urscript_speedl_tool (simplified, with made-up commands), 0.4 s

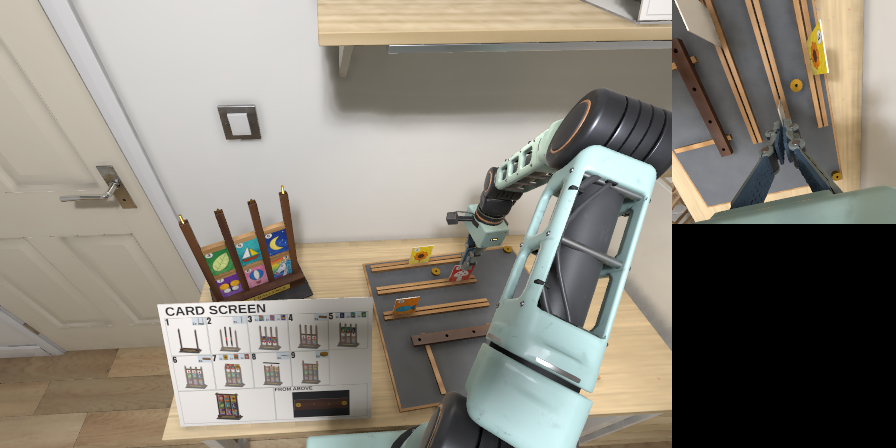R 362 724 548, 0 100 0, -14 0 99, 1. Base. Camera 829, 0 72 69, 100 0 0

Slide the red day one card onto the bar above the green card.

speedl(in_tool([0.020, -0.003, -0.086, 0.00, 0.00, 0.00]), a=5)
rq_move(255)
set_base([0.000, 0.000, 0.000])
